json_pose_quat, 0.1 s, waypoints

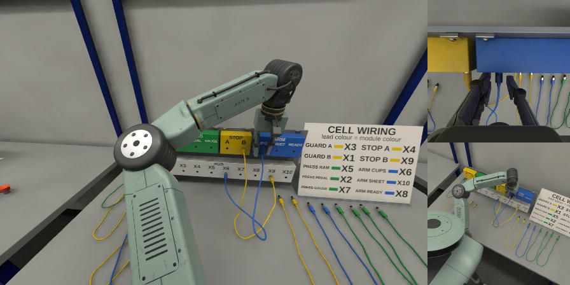R 705 -108 222, 20 1 -98, 3 -100 0, 30. Base. Camera 247 11 481, 88 10 -46, 12 -99 0
{"arm": {"position": [0.705, -0.108, 0.222], "rotation": [0.003, -0.995, -0.013, -0.099], "gripper": 0.030}, "base": [0.000, 0.000, 0.000]}

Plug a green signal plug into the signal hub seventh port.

{"arm": {"position": [0.682, -0.210, 0.214], "rotation": [0.000, -0.995, -0.010, -0.098]}}
